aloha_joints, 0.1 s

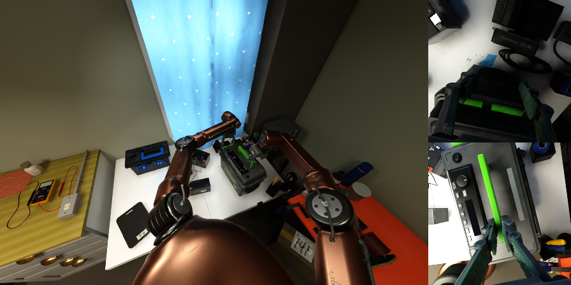R joints 108 -4 -107 35 -46 62 -25, 577 305 279, 7 25 -97, 97 -25 0, 10. L joints 46 59 -34 67 76 -93 -95, 625 539 161, -2 -11 -99, 97 -25 1, 79. Torso joints 450. Camera 62 60 1010, 44 51 -74, 75 -66 0
[0.811, 1.035, -0.592, 1.174, 1.322, -1.618, -1.665, 0.57, 1.886, -0.063, -1.870, 0.603, -0.802, 1.086, -0.440, 0.08, 0.450]

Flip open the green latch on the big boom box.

[0.784, 1.060, -0.628, 1.291, 1.217, -1.591, -1.574, 0.49, 1.885, -0.061, -1.870, 0.609, -0.802, 1.085, -0.437, 0.00, 0.450]
